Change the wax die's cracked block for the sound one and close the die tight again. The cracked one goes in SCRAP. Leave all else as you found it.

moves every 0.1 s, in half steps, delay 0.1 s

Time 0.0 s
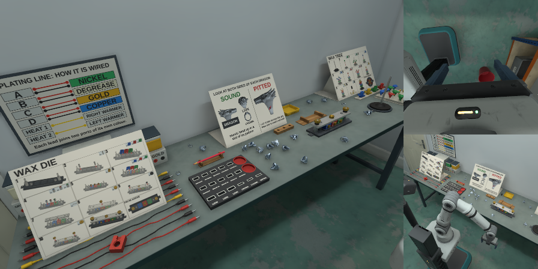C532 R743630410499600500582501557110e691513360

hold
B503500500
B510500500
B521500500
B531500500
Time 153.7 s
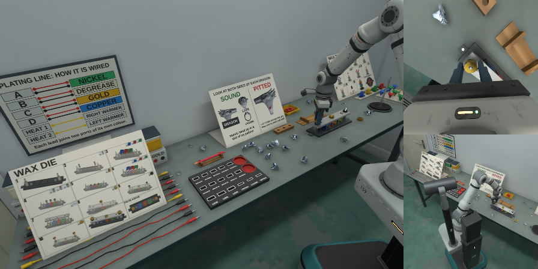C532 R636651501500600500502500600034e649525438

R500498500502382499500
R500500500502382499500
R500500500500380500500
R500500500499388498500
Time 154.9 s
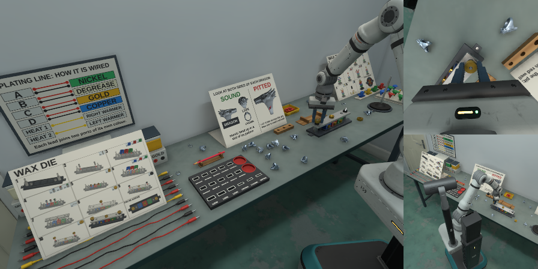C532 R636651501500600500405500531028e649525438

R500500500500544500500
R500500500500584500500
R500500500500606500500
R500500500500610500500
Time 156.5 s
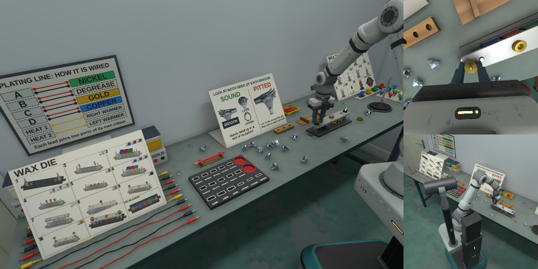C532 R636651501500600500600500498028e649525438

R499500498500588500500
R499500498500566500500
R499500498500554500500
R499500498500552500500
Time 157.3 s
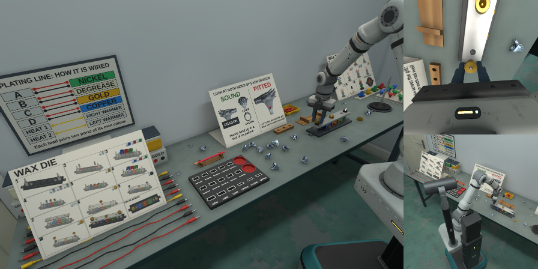C532 R636651501500600500561500421028e649525438

R500500500500550500500
R500500500500550500500
R500500500500552500500
R500500500500552500500
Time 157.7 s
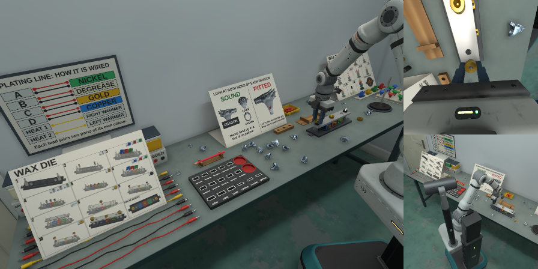C532 R636651501500600500530500405027e649525438

R500500500500550500500
R500500500501550502500
R500500500501552502500
R500500500500550500500
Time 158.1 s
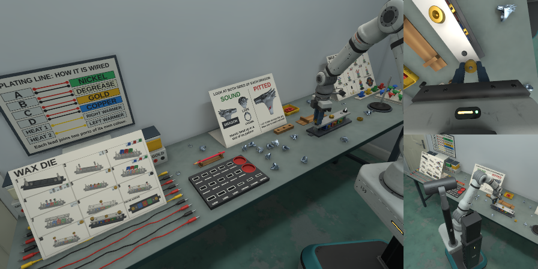C532 R636651501500600500495500400027e649525438

R500500500500540500500
R500500500500494500500
R500500500500480500500
hold
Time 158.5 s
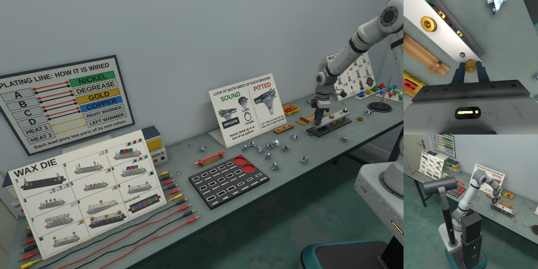C532 R636651501500600500488500401027e649525438

hold
hold
R500500500500496500510
R500500500500496500508
hold
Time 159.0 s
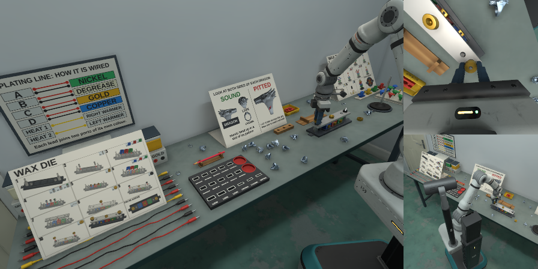C532 R636651501500600500489500401035e649525438

hold
R500496500500500500500
R500478500
R505460502500496500500
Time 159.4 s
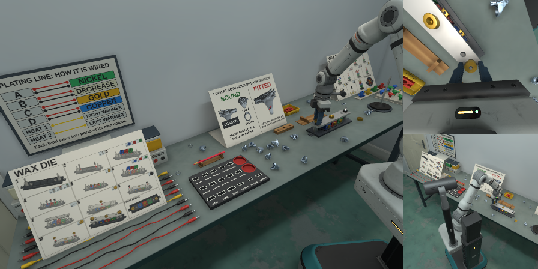C532 R636650501500600500490500401035e649524437

R527454508500474500500
R557460518500446500507
R582480527500424500500
R594500532500412500500
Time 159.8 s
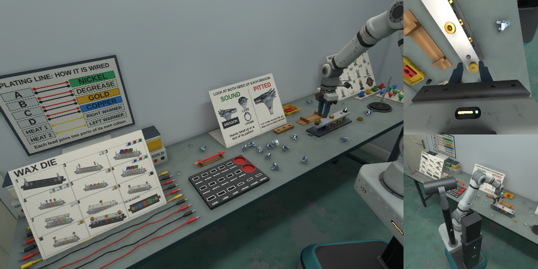C532 R646642504500600500522500403042e654522434

R599512534499406498500
R599516534499404498500
R601516533501404497500
R601516533502404499500
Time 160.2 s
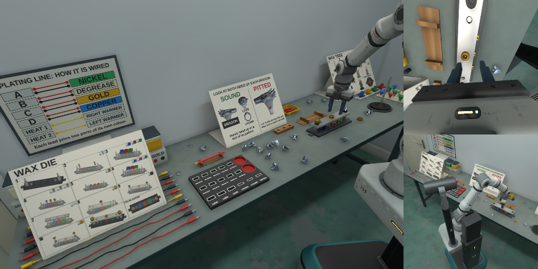C532 R666645511500600500578500437042e663526441

R599516534500404500500
R599516534499404498500
R598518532501404497500
R598520532501404497500
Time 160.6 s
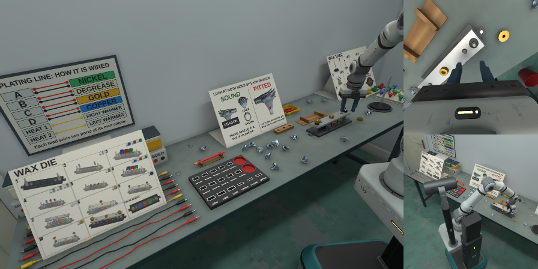C532 R687649519500600500600500500042e673532447

R596528533501406497500
R591538531499412498500
R569550525500432500500
R547554516502454499500
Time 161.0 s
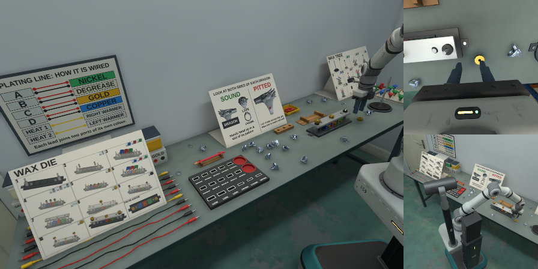C532 R705656525500600499582501557042e683541454

R523542508502476499500
R508520503
R500506500
hold
